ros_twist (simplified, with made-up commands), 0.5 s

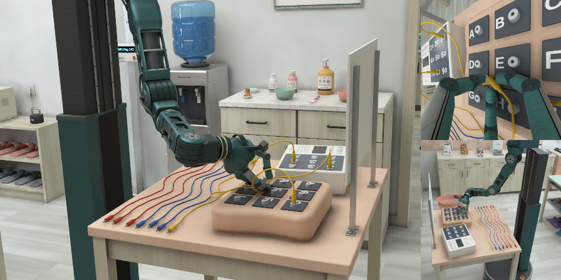R 483 -121 88, 43 54 -73, -45 -57 -69, 20, tips 0 -18 152, 16 9 152, -16 9 152. Base. Camera 912 -1449 552, -39 89 -24, 92 39 -4

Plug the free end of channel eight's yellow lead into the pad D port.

twist: {linear: {x: -0.002, y: -0.003, z: -0.009}, angular: {x: 0.15, y: -0.12, z: -0.01}}
gripper: {position: 0.019}
thumb: {thumb_x: 0.000, thumb_y: 0.004, thumb_z: -0.001}
index: {index_x: -0.004, index_y: -0.002, index_z: -0.002}
middle: {middle_x: 0.005, middle_y: -0.002, middle_z: -0.001}
cmd_vel: {linear: {x: 0.000, y: 0.000}, angular: {z: 0.000}}
